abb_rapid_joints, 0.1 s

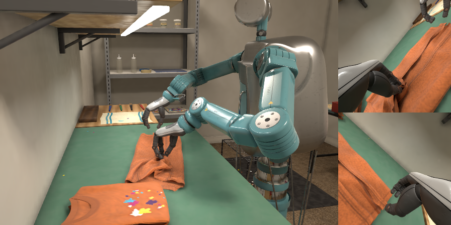R joints 77 27 -85 109 30 -75 71, 526 -35 56, 8 3 -100, 96 26 9, 30, tips 15 24 124, 21 69 125, 4 69 125. L joints 23 64 -40 137 14 -66 62, 439 255 37, 18 -1 -98, -98 7 -18, 0, tips 15 -38 125, 22 -49 125, 6 -47 125. Torso joints 255. Base. Camera 300 1142 414, 13 -96 -24, -99 -13 0
T_ROB_R: MoveAbsJ [76.7,27.0,-84.7,109.0,29.7,-75.1,70.6], vmax, fine, tool0;
T_ROB_R: g_MoveTo 29.8;
T_ROB_R: Set_thumb [14.7,24.4,124.4];
T_ROB_R: Set_index [21.2,69.2,125.1];
T_ROB_R: Set_middle [4.1,69.3,125.0];
T_ROB_L: MoveAbsJ [22.8,64.3,-39.8,137.1,14.4,-66.2,61.9], vmax, fine, tool0;
T_ROB_L: g_MoveTo 0.0;
T_ROB_L: Set_thumb [15.3,-38.0,125.2];
T_ROB_L: Set_index [22.1,-49.1,125.3];
T_ROB_L: Set_middle [5.8,-47.5,125.1];
Set_torso [255.2];
Set_base [0.0,0.0,0.0];

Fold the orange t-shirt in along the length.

T_ROB_R: g_MoveTo 30.0;
T_ROB_R: Set_thumb [14.9,24.3,124.5];
T_ROB_R: Set_index [21.1,69.0,125.9];
T_ROB_R: Set_middle [4.1,68.8,125.2];
T_ROB_L: MoveAbsJ [20.3,64.7,-39.8,137.9,10.4,-64.9,63.9], vmax, fine, tool0;
T_ROB_L: Set_thumb [19.0,-71.2,109.6];
T_ROB_L: Set_index [17.9,-27.2,114.7];
T_ROB_L: Set_middle [4.9,-37.4,119.5];
Set_base [-0.1,0.0,0.0];
